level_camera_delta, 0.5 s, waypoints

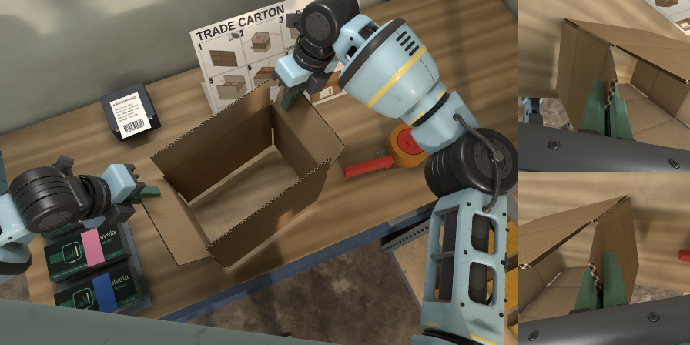R 55 683 398, -25 95 -16, 80 30 53, 3. L -205 689 211, 45 84 30, 70 -54 47, 3. Base. Camera 967, -1 94 34, 100 1 0

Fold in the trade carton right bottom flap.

R503500503501500498497 L497501499499501502498 B499500500
